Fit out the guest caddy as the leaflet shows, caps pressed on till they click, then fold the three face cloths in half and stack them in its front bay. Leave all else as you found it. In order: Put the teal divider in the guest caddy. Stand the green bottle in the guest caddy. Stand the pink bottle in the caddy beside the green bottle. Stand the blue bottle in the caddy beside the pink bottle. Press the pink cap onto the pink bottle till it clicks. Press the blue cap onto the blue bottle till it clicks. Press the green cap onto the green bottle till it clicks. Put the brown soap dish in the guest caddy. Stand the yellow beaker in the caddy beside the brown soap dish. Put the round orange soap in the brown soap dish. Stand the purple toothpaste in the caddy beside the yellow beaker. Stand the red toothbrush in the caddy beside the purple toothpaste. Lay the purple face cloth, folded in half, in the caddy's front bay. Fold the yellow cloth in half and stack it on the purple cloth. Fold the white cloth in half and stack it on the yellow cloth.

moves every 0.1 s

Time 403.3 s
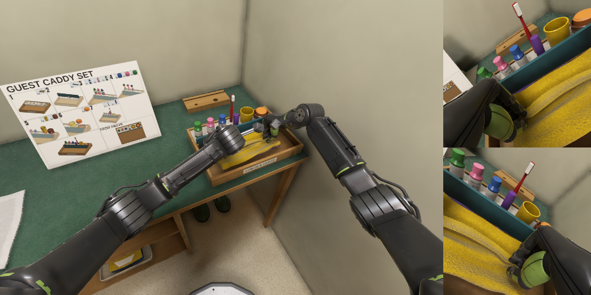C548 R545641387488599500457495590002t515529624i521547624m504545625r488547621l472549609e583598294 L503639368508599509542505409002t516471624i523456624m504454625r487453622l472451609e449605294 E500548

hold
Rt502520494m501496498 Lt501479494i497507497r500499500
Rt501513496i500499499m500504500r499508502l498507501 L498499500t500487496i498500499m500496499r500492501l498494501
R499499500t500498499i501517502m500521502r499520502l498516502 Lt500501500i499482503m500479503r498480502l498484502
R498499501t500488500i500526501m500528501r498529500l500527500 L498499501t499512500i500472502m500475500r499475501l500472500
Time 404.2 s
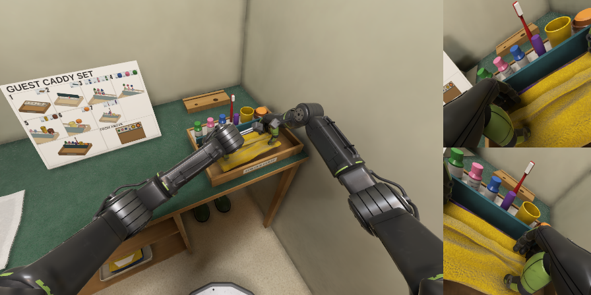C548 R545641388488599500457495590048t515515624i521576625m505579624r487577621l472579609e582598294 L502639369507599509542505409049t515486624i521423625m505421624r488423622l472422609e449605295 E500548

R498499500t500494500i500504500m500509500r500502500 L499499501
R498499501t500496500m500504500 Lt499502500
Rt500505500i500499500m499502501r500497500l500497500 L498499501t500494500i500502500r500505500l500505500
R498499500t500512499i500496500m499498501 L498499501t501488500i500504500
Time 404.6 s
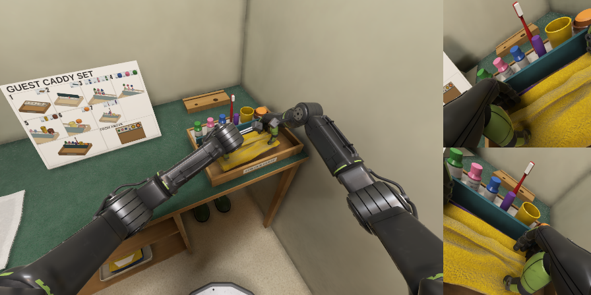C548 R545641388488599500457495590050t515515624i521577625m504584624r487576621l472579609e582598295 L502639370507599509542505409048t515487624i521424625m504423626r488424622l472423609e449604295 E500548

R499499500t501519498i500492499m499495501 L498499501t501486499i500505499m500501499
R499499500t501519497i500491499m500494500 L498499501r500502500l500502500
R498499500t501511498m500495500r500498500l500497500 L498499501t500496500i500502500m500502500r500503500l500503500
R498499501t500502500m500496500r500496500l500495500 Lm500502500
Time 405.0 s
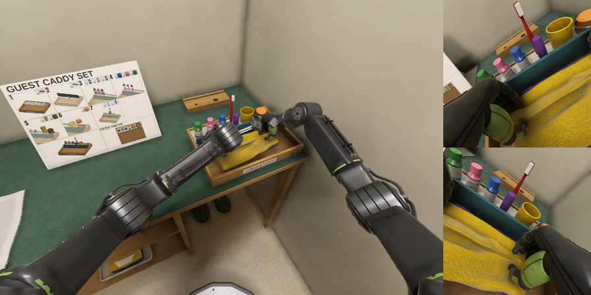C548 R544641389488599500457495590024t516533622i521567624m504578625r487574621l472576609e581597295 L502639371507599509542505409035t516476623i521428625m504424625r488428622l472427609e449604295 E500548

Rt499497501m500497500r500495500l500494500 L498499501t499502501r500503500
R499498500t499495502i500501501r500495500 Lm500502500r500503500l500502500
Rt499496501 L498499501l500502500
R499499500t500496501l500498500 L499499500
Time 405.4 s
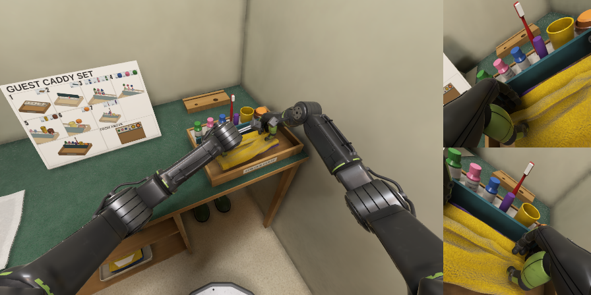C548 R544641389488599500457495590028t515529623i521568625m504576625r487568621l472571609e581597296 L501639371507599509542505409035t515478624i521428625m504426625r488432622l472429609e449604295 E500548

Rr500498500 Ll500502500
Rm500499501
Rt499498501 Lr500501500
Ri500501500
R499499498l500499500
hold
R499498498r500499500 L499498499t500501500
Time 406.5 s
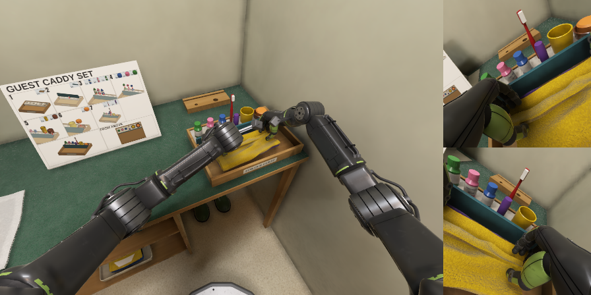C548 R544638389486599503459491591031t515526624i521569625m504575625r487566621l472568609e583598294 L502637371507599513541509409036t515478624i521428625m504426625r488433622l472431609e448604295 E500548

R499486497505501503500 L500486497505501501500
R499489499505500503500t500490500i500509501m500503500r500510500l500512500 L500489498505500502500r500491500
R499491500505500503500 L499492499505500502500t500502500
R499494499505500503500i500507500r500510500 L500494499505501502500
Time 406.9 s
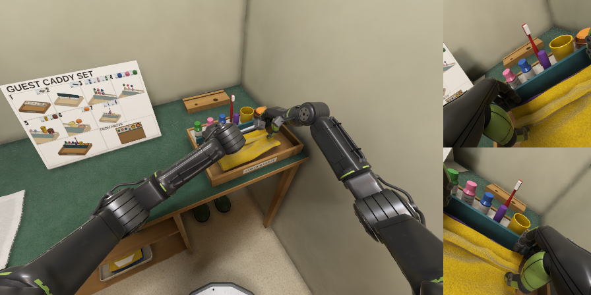C548 R544634389481598511460482590044t515518624i521576626m504577626r487574621l472579610e585600292 L502632371504598521540517410046t515483624i521422625m504423625r488423622l472420609e447604295 E500548

R499495499505500503500 L499496499505500502500
R499495500505500502500 L499495500506500501500
R499494500505500502500 L498495500506500501500
R499495500504500502500 L498495500505500502500
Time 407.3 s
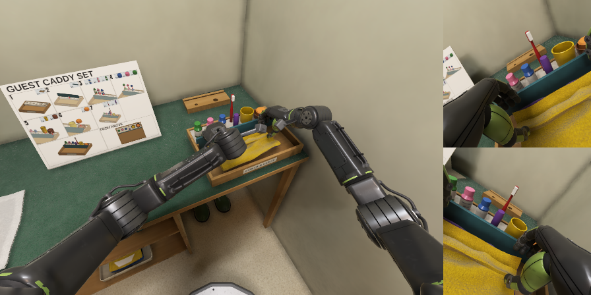C548 R544632390478596518461474588046t515516624i521577625m504578626r487577621l472580609e586602289 L502630371502596529540526412046t515483624i521422625m504423625r488423622l472420609e446605294 E500548

R498495500505500503500 L498495500505500502500
R498495500505500503500 L498495500505500502500
R499496500504500502500 L498496500504500502500
R499496500503500502500 L499496500504500501500
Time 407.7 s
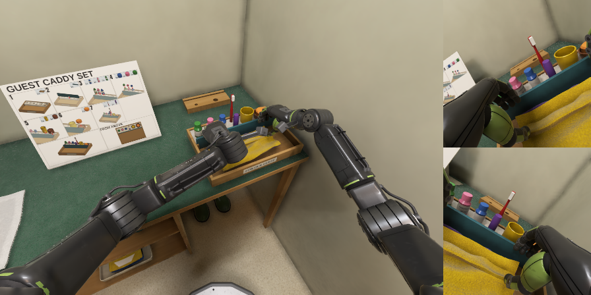C548 R543631390475594524462468587046t515516624i521577625m504578626r487577621l472580609e587603287 L501629372499594534539532413046t515483624i521422625m504422625r488423622l472420609e445605294 E500548

R499497500502500501500
R499498499
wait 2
R499500499t500506500i500495500m500495500r500495500l500496500 L499500499t500495500i500504500m500505500r500505500l501504500
R499502500501500500500 L499502499501500501500
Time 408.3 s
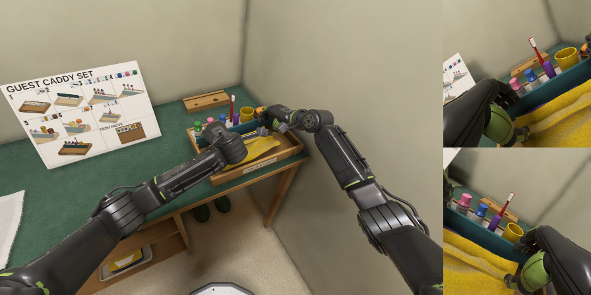C548 R543630391474593525462466586044t515517624i521577625m504577626r487577621l472579609e587604287 L501628372499593536539534414045t515483624i521423625m504423625r488423622l472421609e445606294 E500548

R498503500m500494500r500495500l500496500 L499503499t500495500i500504500m500505500r500505500l500504500
R499503500501500501500t500504500i500495500m500494500r500495500l500496500 L499503499501500500500t500496500i500504500m500505500r500506500l500504500
R499504499501500501500t500504500m500494500r500495500l500495500 L499503499502500500500t500497500i500504500m500505500r500506500l500504500
R499504499t500504500i500495500m500494500r500496500l500495500 L498504499t500497500i500504500m500505500r500506500l500504500
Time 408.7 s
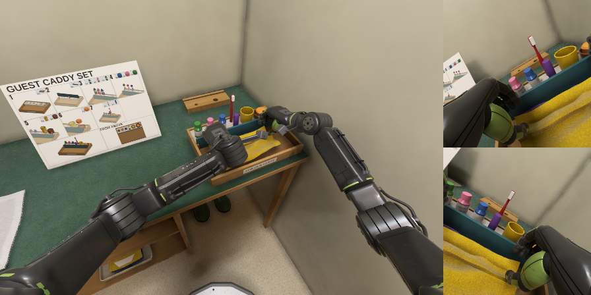C548 R543632391473593526462464586031t515523624i521570625m504569626r487570621l472573609e586604286 L501630372499592538538536415032t515477624i521429625m504430625r488431622l473426609e445606293 E500548

R499503500502500500500t500504500i500495500m500494500r500496500l500495500 L498504499501500501500t500496500i500504500m500505500r500506500l500505500
R499502500t500504500m500494500r500496500l500495500 L499504499501500501500i500504500m500505500r500506500l500505500
R499503500501500500500t500504500i500495500m500494500r500496500l500495500 L499504499t500496500i500504500m500505500r500506500l500505500
R499503500501500501500t500505500i500495500m500494500r500496500l500495500 L499503499501500500500t500496500i500504500m500505500r500506500l500505500
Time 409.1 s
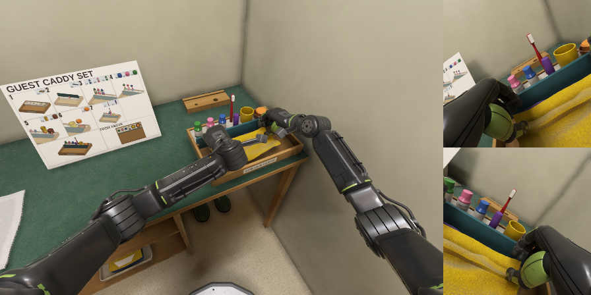C548 R543634391472592528462463585020t515528624i521565625m504562626r487565621l472567609e586605286 L501632372498592539538537415023t515473624i521433625m504436625r488438622l472432609e445607293 E500548

R500503500t500505500i500495500m500494500r500496500l500494500 L499503499502500501500t500496500i500504500m500505500r500506500l500505500
R499503499502499500500t500505500i500495500m500494500r500496500l500495500 L499503499t500496500i500504500m500505500r500506500l500506500
R499503499t500505500i500495500m500494500r500495500l500494500 L499503499501500500500t500496500i500504500m500505500r500506500l500506500
R499503500501500501500t500505500i500495500m500494500r500495500l500494500 L499503499501500500500t500496500i500504500m500505500r500505499l500506500
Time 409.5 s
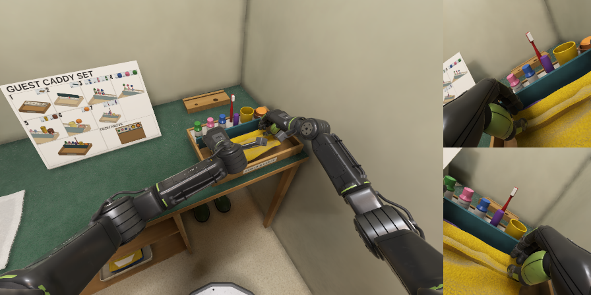C548 R543636392472591530462461584007t515534625i521558625m504554626r487560621l472561609e585606286 L501634372497591541538539416013t515468624i521438625m504442625r488446622l472439609e445608292 E500548

R499503500501500501500t500505500i500495500r500495500l500494500 L498503499501500501500t500496500i500504500m500505500l500506500
R499503499t500505500i500495500m500498499r500495500l500494500 L498503499501500501500t500495500i500504500m500505500l500506500e498498501
R499501499t500505500i500495500r500495500 L499501499501500500500t500495500i500504500m500505500r500504500l500506500
Ri500497500r500496500 L499499500t500495500i500504500m500505500l501506500
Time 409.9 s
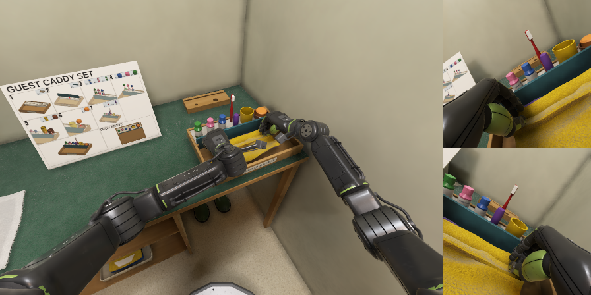C548 R543638392471591530462460583000t515539625i521553626m504550625r487554621l472554610e585606285 L501636372496591542537540416004t515464624i521442625m504448625r488449621l472445610e445608292 E500548

Rt500505499i500497499m500499500 Lt500495500i500505500m500505500r500504500l501505500
Rt501509497i500495498m500498500 Lt499495500i500505500
Ri500495498m500498499 Lt499495500i500505500
Rt500503499i500497499m500499500 Lt500497499i500501499m500498499r500496500l500496499
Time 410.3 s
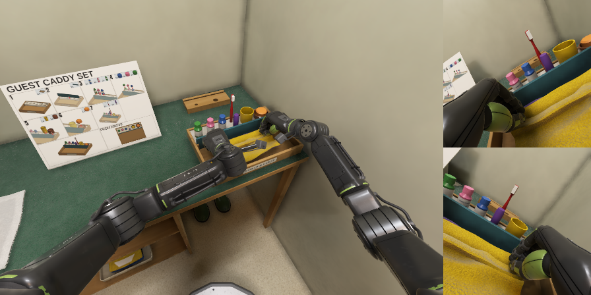C548 R543638392471591530462460583000t515542624i521552626m504549625r487551621l472553609e585606285 L501636373496591542537541417000t515459625i521447626m504452626r488453621l473451610e445608292 E500548

Lt500496499i500502499
Rt500503499 Lt500497499
Lt500494498i500504499m500500499
Rm500500499 Li500504499
hold
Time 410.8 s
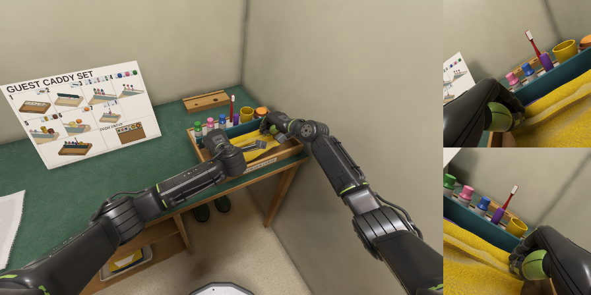C548 R543638392471591530462460583000t515542624i521552626m504550625r487551621l472553609e585606285 L501636373496591542537541417000t515457624i521447626m504450625r488449621l473447609e445608292 E500548

Lm500501500
hold
R499500498 L499500498
R500502497 L500502497
R500503497501501500500 L500504497
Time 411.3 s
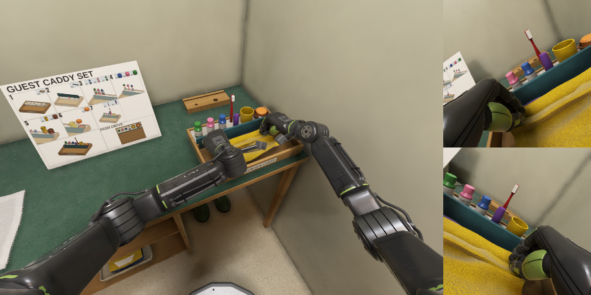C548 R543639392471591531462460583000t515542624i521552626m504550625r487551621l472553609e585607285 L501637372496591542537541417000t515457624i521447626m504450625r488449621l473447609e445608292 E500548

R500503497 L500504497
R499503498 L500504498
R499503499t501506498i499495499m500495500r500496500l500496500 L499503500t501492498i499505498m500506499r500504500l500504500
R498502502t501508497i499495498 L498501502t501491497i499506498
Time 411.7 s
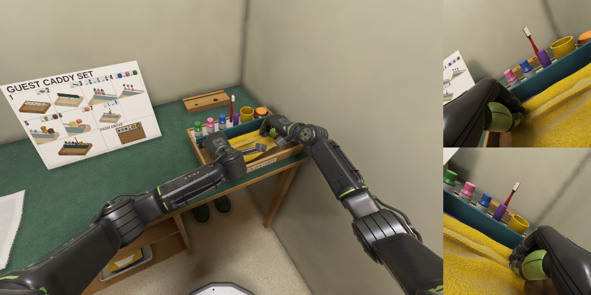C548 R543641391471590531463459583000t515542624i521552626m504549625r487550622l472552610e585608284 L501638372496591542537541417000t515457624i521447626m504450625r488449621l472448609e445609291 E500548

R497500504 L497499504
R496498505t501509497i499494497m501496498 L496499505
R496498505i500494498 L496499506
R496499505 L496499506
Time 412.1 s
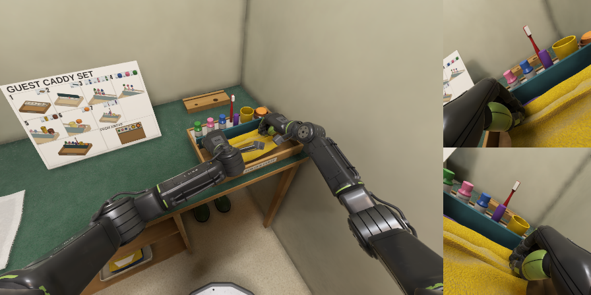C548 R542641394471590531463459583000t515542624i521552626m504547625r487547621l472549609e583607286 L500639375496591542537541417000t515457624i521448626m504453626r488453621l473451609e445608292 E500548

R496499505 L496498505i500506498
R496498505i499494498 L496498505
R496498505 L496498505
R497499505 L497498505
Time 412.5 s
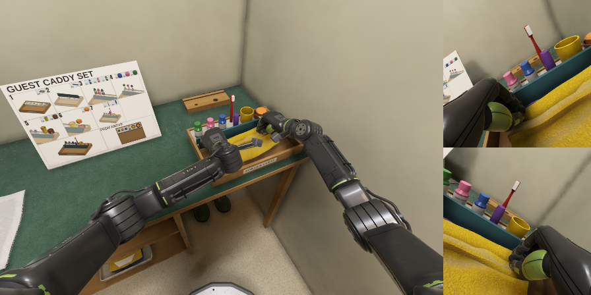C548 R541641397471590531463459583000t515542624i521551626m504547625r487547621l472549609e581605289 L499638377496591542537541417000t515457624i521448626m504453626r488453621l473451609e445607293 E500548

R497498505 L497499505
hold
L498499500
R499499499
hold
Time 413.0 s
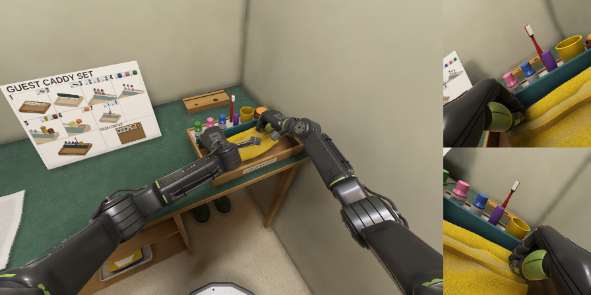C548 R540641398471590531463459583000t515542624i521551626m504547625r487547621l472549609e579604290 L498638379496591542537541417000t515457624i521448626m504453626r488453621l473451609e445607293 E500548

hold
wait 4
R499495498 L500495499
R500491498499500500500 L500491498500501499500
R500488497498500499500 L500487497499501499500
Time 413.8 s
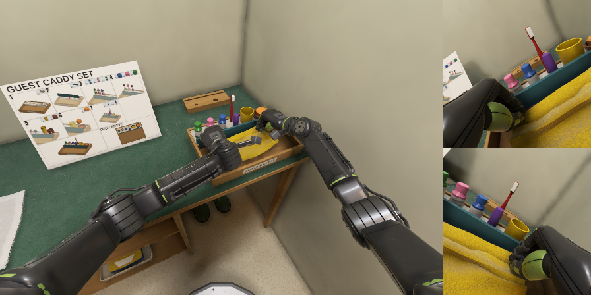C548 R541640398471591531463460584000t515542624i521551626m504547625r487547621l472549609e580604290 L498637378497591542537540416000t515457624i521448626m504453626r488453621l473451609e445606293 E500548

R500485496498500499500t501508497 L500486496498500499500
R500486495497500499500 L501487495497500498500
R501488494496500498500 L502489495496500498500
R501490494495500498500 L501492494495500498500t500498499i500502499m500498499r500496500l500496500
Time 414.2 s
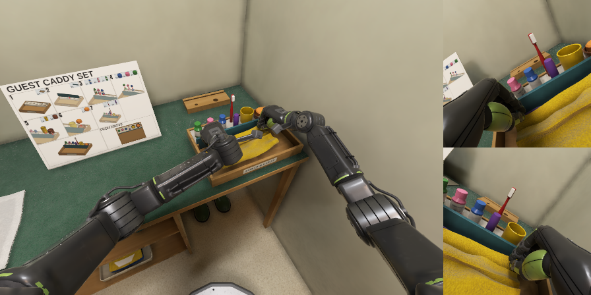C548 R541635396473592527462464585000t515542624i521551626m504547625r487547621l472549609e582602291 L499632377499592538538536415000t515457624i521448626m504453626r488453621l473451609e444606294 E500548

R502492494495500498500t500505499i499496499m500502500r500504500l500504500 L502493493494500498500e500495505
R502494493494499497500 L502494492494500497500
R502495492494500497500t500502500i500497499m500503500 L503495492494500497500t500496499i499503499
R502494491494500497500t500501500i500497499 L503495492494500497500t500495499
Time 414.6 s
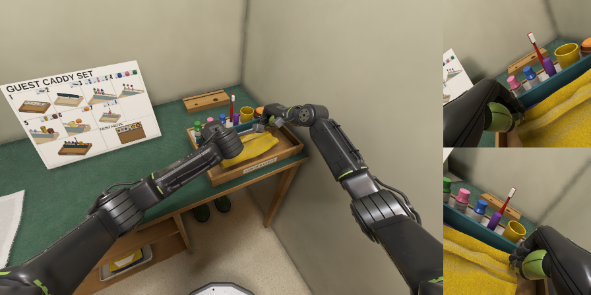C548 R542632393476595519461473588000t515542625i521551626m504549625r487551621l473552609e584600292 L500630373502595530539527412000t515458624i521447626m504450625r488449621l472447609e444604295 E500548

R502495491494500497500i500498499 L503495491494500497500
R502495492494500497500t501503499 L503495491494500497500
R502495492494500497500 L503496492494500498500t500496499
R501495493495500498500t501503499 L502496494496500498500
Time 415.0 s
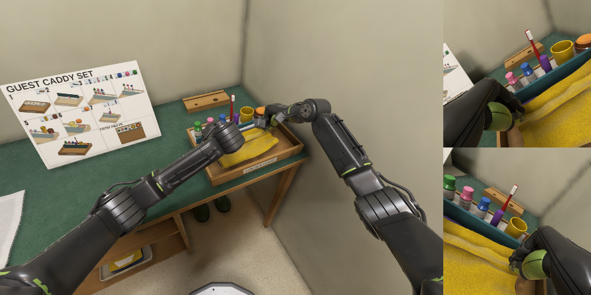C548 R544631390480598510460483590000t514540625i521549625m504550625r487551621l473553609e585598293 L502629370506598521540517410000t515457625i521447626m504450625r488449621l472447609e446604296 E500548

R500496495497500499500 L501497495497500498500t501497499
R500498497
R500499498i500501500
Rt501504498
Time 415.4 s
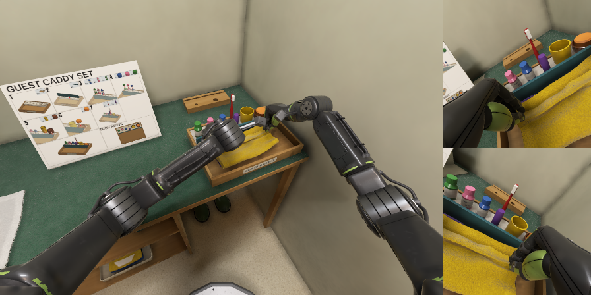C548 R544630389481598508460485591000t514539625i521549625m504550625r487551621l473553609e586598293 L503628369508598519540514409000t515457625i521447626m504450625r488449621l472447609e446604296 E500548

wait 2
Rt501505499i501500500m500499500
Rt501506499
hold
Rt500503499i500502500m500500499
Rt500502499
Lt500497499i500503499
Rt501504499i500501500
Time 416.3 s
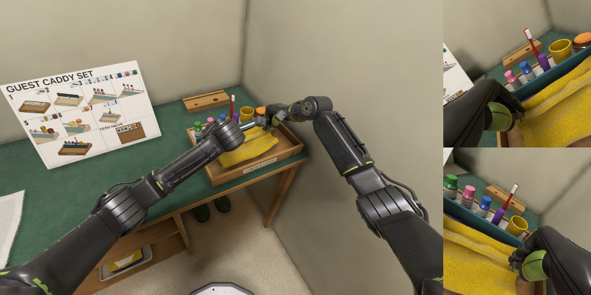C548 R544630389481598508460485591000t514540624i521549625m504550625r487551621l473553609e586598293 L503628369508598519540514409000t515457625i521447626m504450625r488449621l472447609e446604296 E500548

Rt501505498i500501500
hold
hold
hold
hold
hold
hold
hold
hold
hold
hold
hold
hold
Lt500496499
hold
hold
hold
Lt500497499
hold
hold
Rt500504498
hold
Ri501502500
Ri501502500
Rt501504499
Ri500502500
Ri500502500
Ri500502500
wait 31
R499500499499500499500t500503499i501507502m500501500r500501500l500501500 L499501499499500500500t500498499i500502499m500499500r500499500l500499501
R499501499t500495500i501510502m500508501r500508501l499506500 L499502499t500505500i500495500m500493501r499493501l499493501
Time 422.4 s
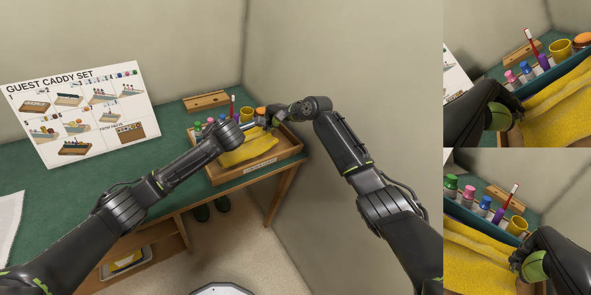C548 R544630389482598507460486591000t514540624i522549625m504550624r487551621l473553609e585598293 L503629369507598518540514409000t515457625i521447626m504450625r488449621l472447609e446604296 E500548

R498502499499500499500t500486500i501516501m500512501r500516501l498513500 L499503499498500500500t500514500i500489501m500488501r500487500l499489501
R498503499498500498500t500482501i500518501m500516501r501513500l500514500 L499504499t501515500i500485500m500484501r500484500l500489500
R499503499t501487501i500515499m500512500l500510500 L499504500498499499500t500513500m500489500r500489500l501492500
R499503499499500499500i499509499m500508500r500506499l501508500 L499504500498499499500i500494499m500493499r500494500l501493499
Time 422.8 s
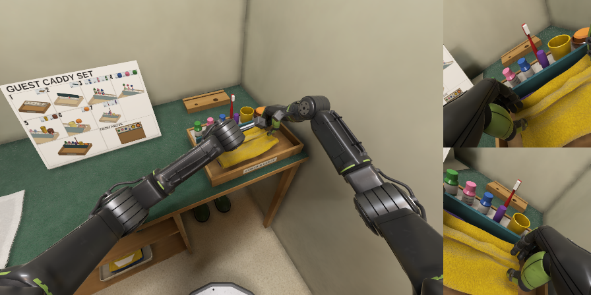C548 R544632389484599505460489591027t514524624i522567627m504566625r488565622l472567610e585597294 L503631369508599515540511409022t515471624i521434626m504435626r488433622l472435610e447604295 E500548

R499503499499500499500t501499500i499503499 L499504499498500500500l500494500
R499502500499499499500 L499503499498500500500
R499502500499499499500 L499504499498500499500l500498500
R499503499498500498500i500499500 L499504499498500499500
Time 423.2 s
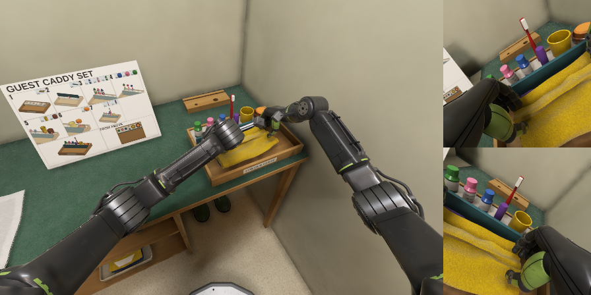C548 R544634389485599503459491591031t515523624i521570626m504569625r487570621l472572610e584597294 L503633369508599512541508409027t515474624i521432625m504432625r488431622l472429610e447604295 E500548

R499503499t500501500 L499505499498500500500
R499503499499500499500 L499506499
R499505499499500499500 L499507499499500500500
R499506499499500499500 L499507499498500500500
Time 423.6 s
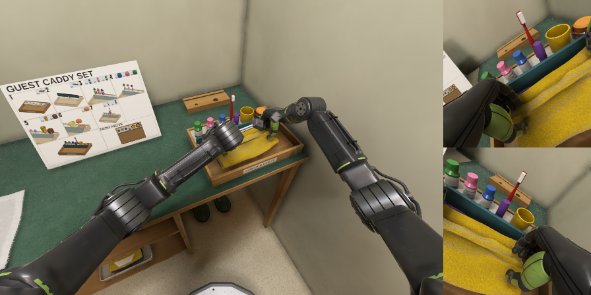C548 R545636389487599501459494591030t515524624i521570626m504569625r487570621l472572610e583596295 L502636369508599510541506409028t515475625i521432625m504432625r488431622l472429609e448604295 E500548

R499506499499500498500 L499506499
R498505499 L499505499499500500500
R498505499
R499505499500500499500 L499500499
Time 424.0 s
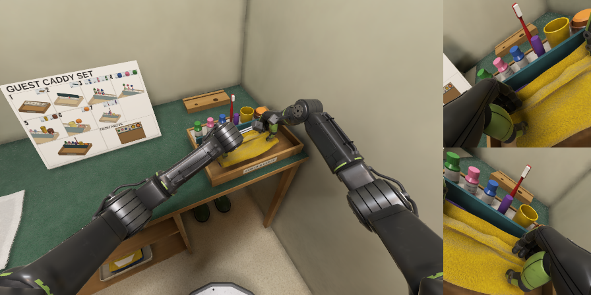C548 R544639389488599500459495591030t515524624i521569626m504569625r487570621l472572610e581597295 L503638369508599508541504409028t515475625i521432625m504432625r488431622l472429609e449605295 E500548

hold
hold
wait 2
Rt500504500i500493499m500495500r500496500l500495500 Lt500494500i500505500m500504500r500505500l500505500
hold
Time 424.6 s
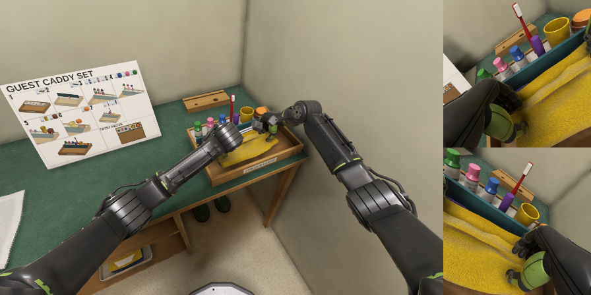C548 R544640389489599500459496591028t515525624i521568626m504568625r487569621l472571610e581597296 L502638369508599508541504409026t515474625i521432625m504433625r488432622l472430609e448605295 E500548

Rt500504500i500494500m500495500r500496500l500495500 Li500505500m500504500r500505500l500505500
Rt500504500i500496500m500495500r500496500l500494500 Lt500495500i500505500m500505500r500505500l500505500
Rt500504500i500496500m500495500r500496500l500494500 Lt500495500i500505500r500505500l500505500
Rt500504500i500494500m500494500r500496500l500494500 Lt500495500i500505500m500505500r500505500l500505500
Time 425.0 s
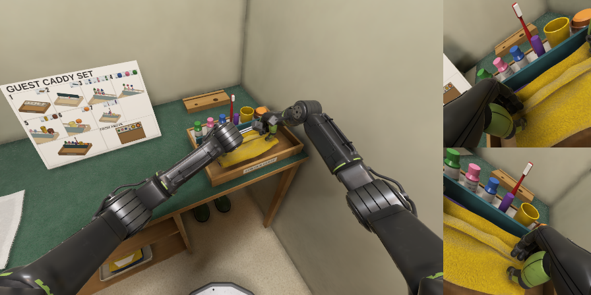C548 R544640389489599500459496591016t515530624i521561625m504562626r487564621l472563610e581597296 L502638369508599508541504409013t515467625i521439626m504439625r488439622l472437609e448605295 E500548

Rt500504500m500494500r500496500l500494500 Lt500495500i500506500m500505500r500505500l500506500
Rt500504500i500495500m500494500r500496500l500494500 Lt500495500i500506500m500505500r500505500l500505500
Rt500504500i500494500m500494500r500496500l500494500 Lt500495500i500506500m500505500r500505500l500506500
Rt500504500i500494500m500494500r500496500l500494500 Lt500494499i500507499m500505500r500505500l500506500
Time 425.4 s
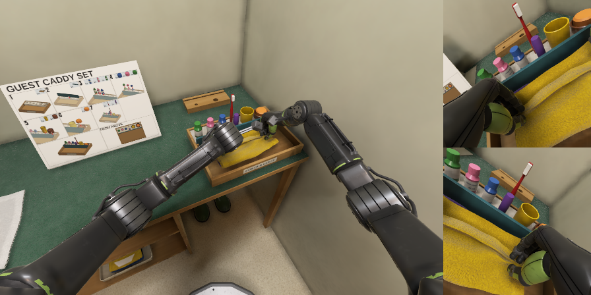C548 R544640389489599500459496591006t515534624i521555626m504555626r487559621l472556610e581597295 L502638369508599508541504409004t515463625i521444626m504444626r488445622l472443609e448605295 E500548

Rt500505500i500493499m500494499r500496500l500494500 Lt500492499i500508498m500506499r500505500l501506500
Rt500506500i500492498m500493499r500495500l500495499 Lt500495499i500508498m501506499r500505500l501506500
Rt500508499r500495500 Lt500496499i499504499m501507499r500505500
Rt500509497i499494498m500497498r500492500 Lm501507499
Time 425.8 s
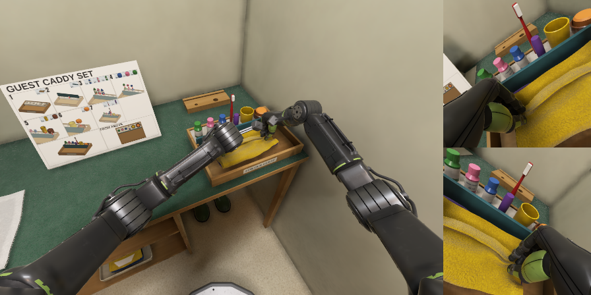C548 R544640389489599500459496591002t515534626i522551626m504551627r487553621l472549609e581597296 L502638369508599508541504409002t516464626i522446627m504447627r487451622l473450610e448605295 E500548

Rt501518494i498490496m501494497 Lt500490497i499506498m500503498
Rt502526491i498486495m501492496 Lt501481494i499511496m500504497
Rt503527490i498486494 Lt502474491i499514495m500505496
Rm501492496 Lt502473490i498515494m501507496
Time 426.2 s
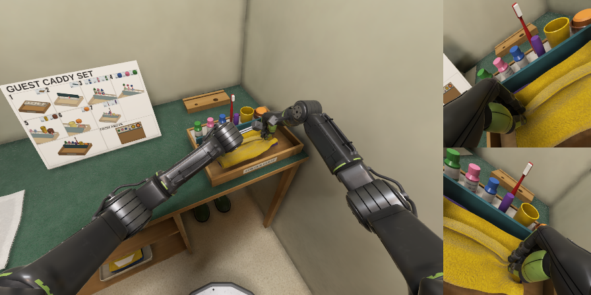C548 R544640389489599500459496591000t515541624i522546624m504551627r487547621l472549609e581597296 L502638369508599508541504409001t515463626i522446627m504448626r487453622l473451609e448605295 E500548

Rt502520492
hold
Ri499489495 Lt502474490
Rm500494497
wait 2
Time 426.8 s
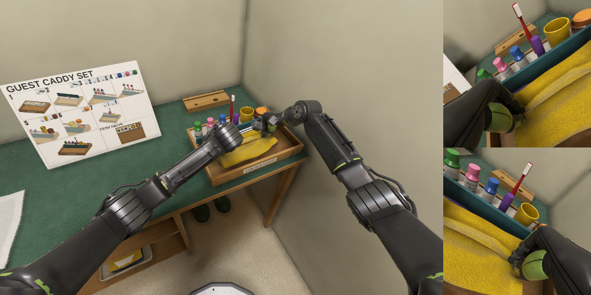C548 R544640389489599500459496591000t513544623i523548625m504548626r487547621l472549609e581597296 L502638369508599508541504409001t515463626i521446627m504447626r487453622l473451609e448605295 E500548

hold
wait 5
R499496498 L499495499501500500500
R500492497501500501500 L500491498502500501500
R501488496502500502500 L500488498503500501500
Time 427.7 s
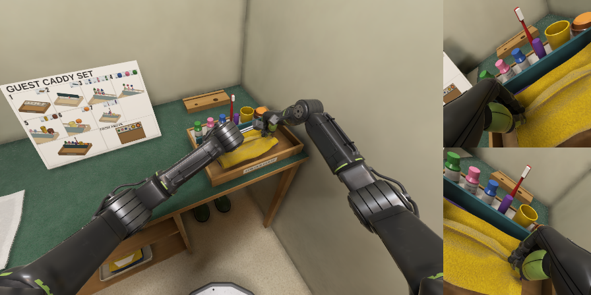C548 R545638388488599500459495591000t513545623i523548625m504547625r487547621l472549609e582597295 L503636369507599510541506409001t515462626i521446627m504447626r487453622l473451609e448605295 E500548

R501487496502500502500 L500487497503500500500
R500486496502500502500 L500486497503500500500
R500485496503500502500 L500486497503500500500
R500485497503500503500 L500486497503500500500e497496503
